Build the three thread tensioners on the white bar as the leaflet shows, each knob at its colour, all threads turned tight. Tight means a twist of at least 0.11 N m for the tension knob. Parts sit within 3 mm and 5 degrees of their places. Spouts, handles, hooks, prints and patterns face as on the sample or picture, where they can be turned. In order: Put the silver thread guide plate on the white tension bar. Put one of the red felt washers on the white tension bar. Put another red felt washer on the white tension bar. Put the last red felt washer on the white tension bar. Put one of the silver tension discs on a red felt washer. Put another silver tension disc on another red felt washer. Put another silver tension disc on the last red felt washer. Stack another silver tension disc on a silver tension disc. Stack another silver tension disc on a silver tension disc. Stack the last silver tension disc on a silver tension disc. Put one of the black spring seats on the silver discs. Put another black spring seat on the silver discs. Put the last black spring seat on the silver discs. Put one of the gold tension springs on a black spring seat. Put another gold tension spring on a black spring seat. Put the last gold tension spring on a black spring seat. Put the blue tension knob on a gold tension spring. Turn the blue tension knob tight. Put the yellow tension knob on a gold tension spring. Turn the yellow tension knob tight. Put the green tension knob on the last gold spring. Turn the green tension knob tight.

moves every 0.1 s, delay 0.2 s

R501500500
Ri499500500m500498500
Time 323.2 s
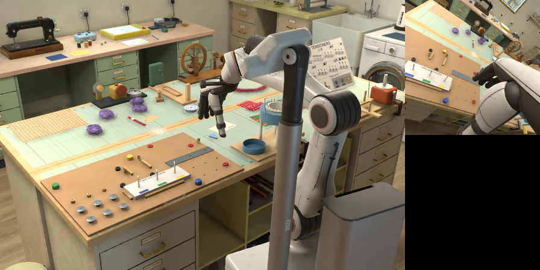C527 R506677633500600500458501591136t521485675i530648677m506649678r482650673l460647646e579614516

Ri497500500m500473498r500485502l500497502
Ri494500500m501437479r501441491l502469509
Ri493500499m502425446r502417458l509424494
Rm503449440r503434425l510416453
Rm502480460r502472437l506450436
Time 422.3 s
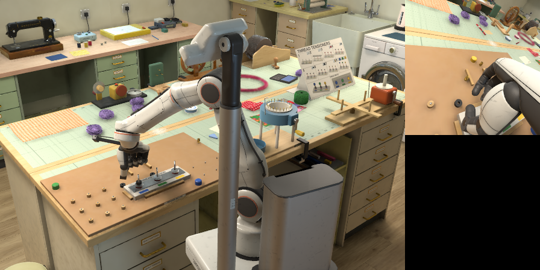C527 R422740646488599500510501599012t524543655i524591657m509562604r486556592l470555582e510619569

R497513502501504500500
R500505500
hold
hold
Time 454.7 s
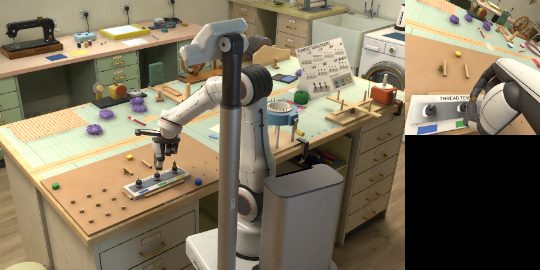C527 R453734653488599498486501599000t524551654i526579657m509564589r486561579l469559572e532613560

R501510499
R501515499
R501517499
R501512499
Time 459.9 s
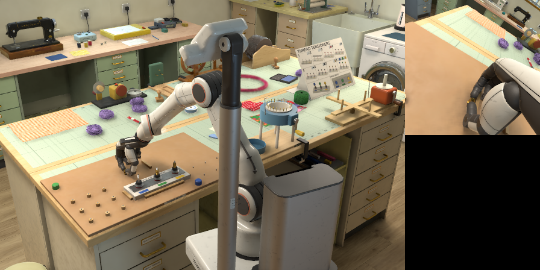C527 R418753672490599492438501579000t524550654i526581656m509562604r486557592l470556583e505628591

R501494500m500500496r500500496
R502486498i501493497m500500496r500501496l500501497
R504477495500499500500m500500496r500501496l500501497
R507469489500497500500m500500496r499501496l500501497
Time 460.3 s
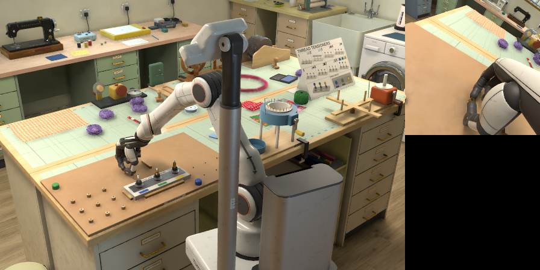C527 R418752672490599492438500579000t525551654i526580656m509562597r486557587l470557578e505628591

R511467481500494500500m500500496r499501496l500501497
R516469472500491500500
R521474464500489500500m500501497r500502498l500501498
R524478459499487500500
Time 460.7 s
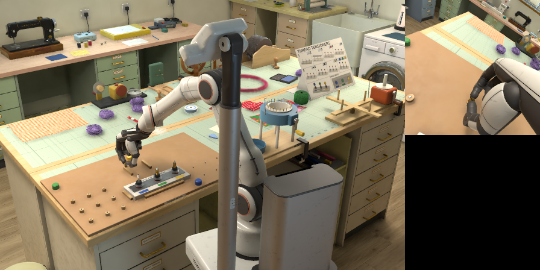C527 R421741667491599492435500576000t525551654i526580656m509562592r486558582l469559574e511623584

R524482458499486499500
R522488460499487499500m500501500r499502499
R519496466498489500500
R514503475498492500500
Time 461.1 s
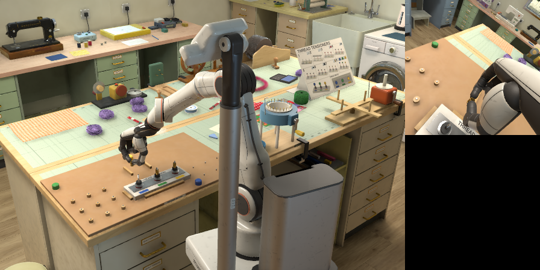C527 R430731651492599492422499563000t525551654i526580656m509563589r486560580l469560572e523616571

R508506487498495499500
R504506494
R502503498
hold
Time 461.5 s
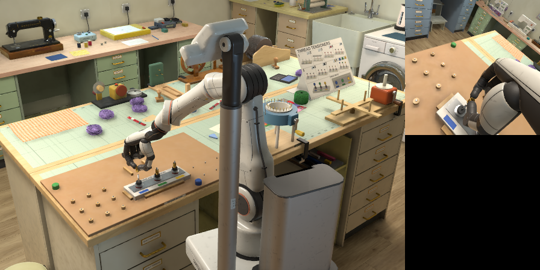C527 R436731640493599490415500553000t525551654i526580656m509564589r485561579l469560572e529614565

R501500500
hold
hold
R501500500
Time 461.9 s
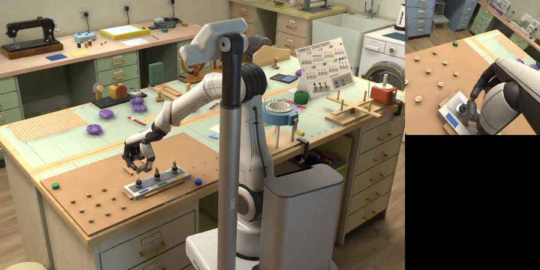C527 R436732640494599489415501553000t525551654i526580656m509564589r485561579l469560572e528614566

R502502500
R502503500
R501505499
R501508499
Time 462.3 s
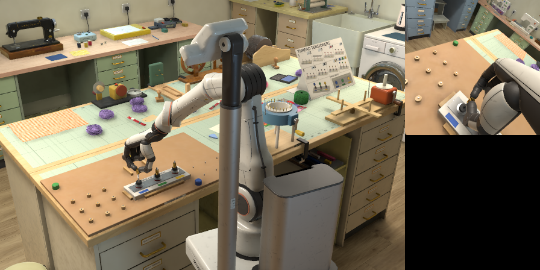C527 R436733640494599489415501553000t525551654i526580656m509564589r485561579l469560572e528614566

R501512499
R502515500
R501514500
R501510500
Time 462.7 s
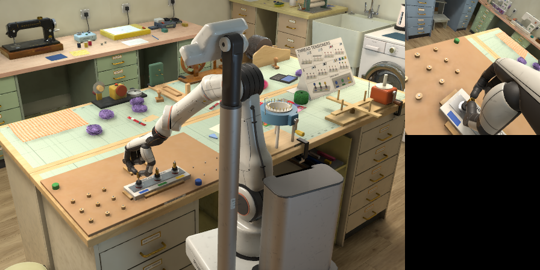C527 R436736640494599489415501553000t525551654i526580656m509564589r485561579l469560572e527614567

R501504499
hold
hold
hold
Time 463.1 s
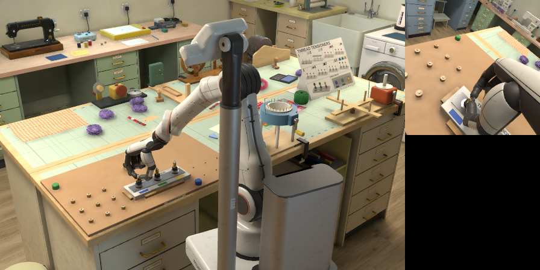C527 R436741640494599489415501553000t525551654i526580656m509564589r485561580l469560572e525615570

R501499500t500503499i500496499
R501497500t500500501i500499500
R501494500t500499500i500501500
R502489500t500499499i500502499
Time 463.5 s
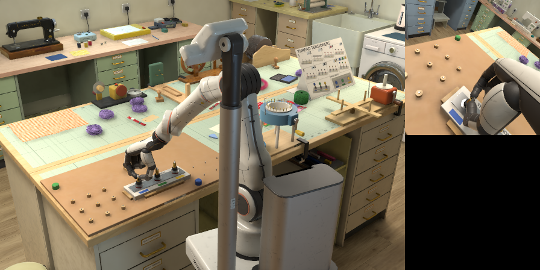C527 R436741640494599489415501553000t524551654i526580657m509564589r485561580l469560572e525615570

R503478500t500498499i500502499
R505470501500498500500t500497500i500502500
R514470503500495500500t500492500i499509500m500499506r500497504l501497503
R525477506500491500500t499488502i498513500m500499508r501496505l500498504
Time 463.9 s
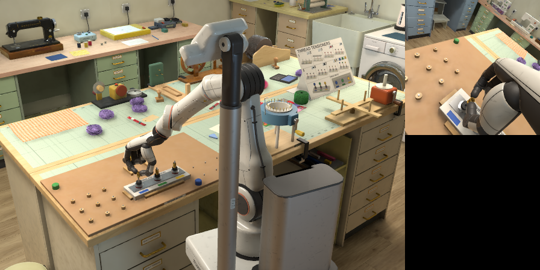C527 R437736640494599489415501553003t524549654i526582656m509564589r485561580l469560572e527614567

R538489509500487500500t500492501m500500508r500498509l501497508
R547501512499484500500t500496500m500500508r500499507l501499505
R552509513499482500500m500499507r500500506
R553512513499481499500m499499505l500500502
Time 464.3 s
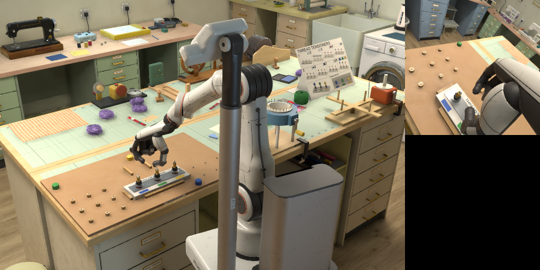C527 R449726643495599490408500539020t524538655i524595656m509563598r486558588l469556579e532613563

R553514513499481499500r500500503l500500502
R551516513499482499500m500500501r500500503l500500502
R550521513499482499500m500500501l501500502
R547524512499483499500l501500502
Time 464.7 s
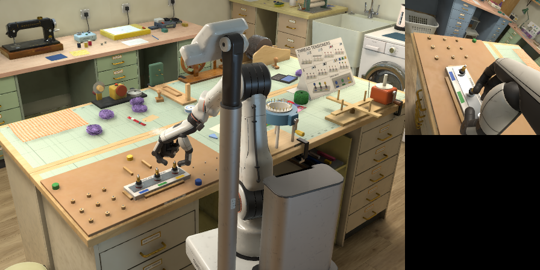C527 R472731649497599489401499513021t524537655i524596656m508562605r486557592l469556582e533614570

R538527509499487498500
R530527507499490498500l500499501
R518523504500493498500
R509516501500497499500
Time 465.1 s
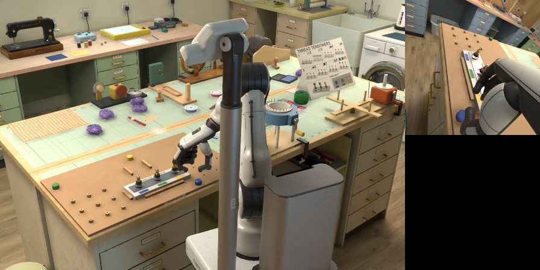C527 R490742653500599488400499491021t524537655i524596656m509562605r486557594l470556584e534618584

R503507499500499499500
R501502499
hold
hold
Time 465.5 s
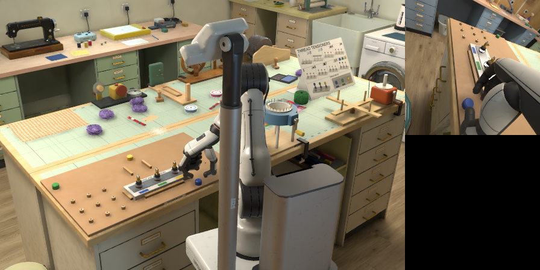C527 R494748654501599487401500486021t524537655i524596656m509562605r486557594l469555585e534621590

hold
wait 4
R500503500
R500508500
R500513499
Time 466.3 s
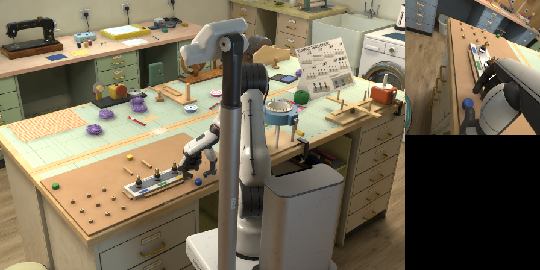C527 R493748654502599487401500486021t524537655i524596656m509562605r486557594l469555585e534621590

R500515499
R500511499
R500506499
hold
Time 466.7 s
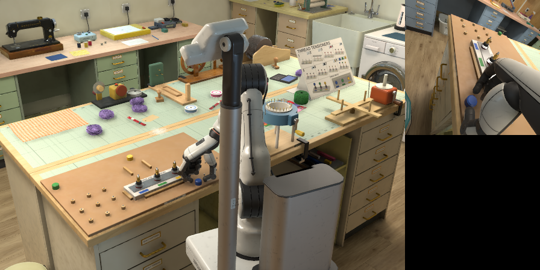C527 R493754654502599487401500486021t524537655i524596656m509562605r486557594l469555585e534622593

hold
hold
Rt500505500i500495500
hold
Ri500495500
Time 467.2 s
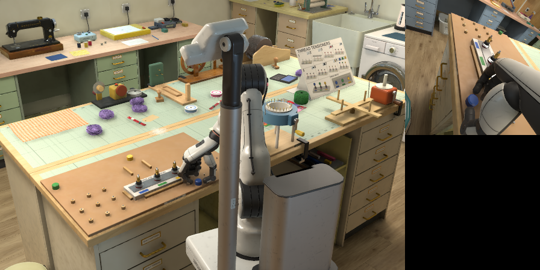C527 R493755654502599487401500486021t524537655i524596656m509562605r486557594l469555585e534623594

Rt500502500i500495500
Ri500495500
Rt500502500i501495500
Rt500500499i500498499
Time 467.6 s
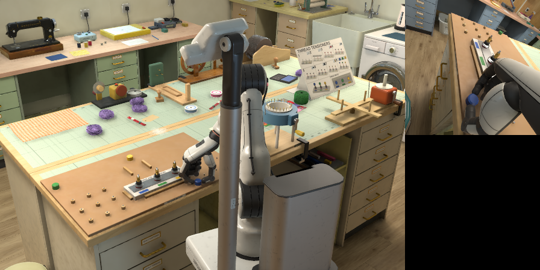C527 R493755654502599487401500486012t524542655i525590657m509562605r486557594l469555585e534623594

Rt501504498i501495497m500500497r500500497l501501497
Rt501509496i501491495m500500495r500500496l501501496
Rt501510496i502491496r500500496
R501498499t501511496i502490496m500500495r500500496l501501496
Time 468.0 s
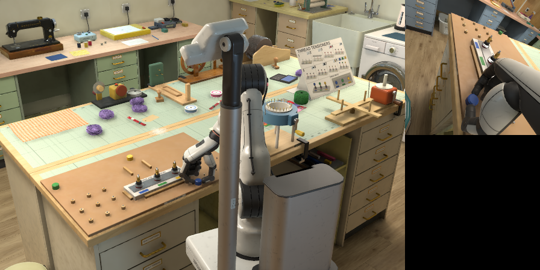C527 R493755654502599487401500486011t524543654i525587656m509562603r486557592l470556583e534623594

R501495499m500500496r500500496
R499487499m500500496r500500496l501501497
R497477499500499500500m500500496r500501496l500501497
R490470497500498500500m500500496r500501496l500501497
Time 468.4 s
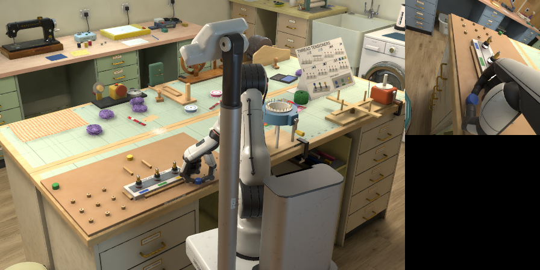C527 R493753654502599487401500486009t524544654i526587655m509562597r486557587l470557578e534622594

R480467495500497500500m500500496r500501496l500501497
R469471491500496500500m500501496r499501496l500501497
R460478489499495500500
R455483488499494500500m500502498r499502498l500501499
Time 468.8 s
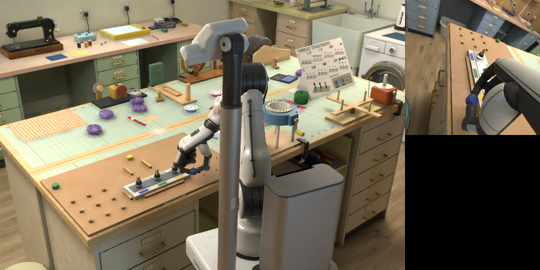C527 R488742653502599488401500483009t524544654i526587655m509562592r486558583l470558574e533619587

R453487488500494501500
R452489487500494501500
R451490487500494501500
R450490487500494501500
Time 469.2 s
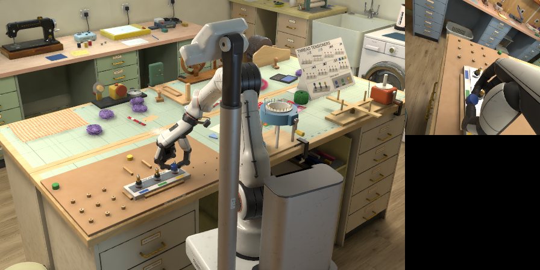C527 R467734647504599488403501474010t524544654i526587656m509564589r486560580l469560572e528619584

R451492487500494502500
R457497488499495502500
R464503490500496502500
R475507493500497502500
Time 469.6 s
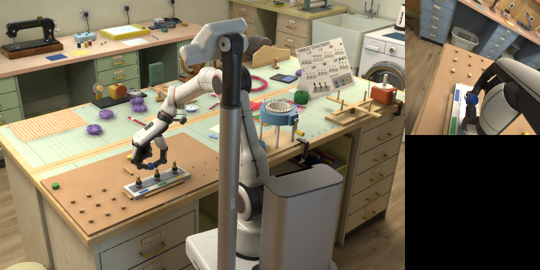C527 R445730642506599489407501465010t524544654i526587656m509564589r486560580l469560572e520621585

R486508496500498501500
R496507499
hold
hold
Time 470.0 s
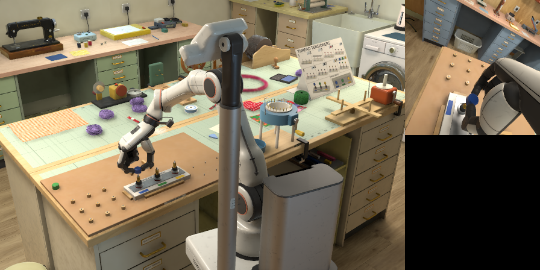C527 R435733639506599488408501460010t524544654i526587656m509564589r486560580l469560572e514623588

hold
R501499500500500501500
hold
hold
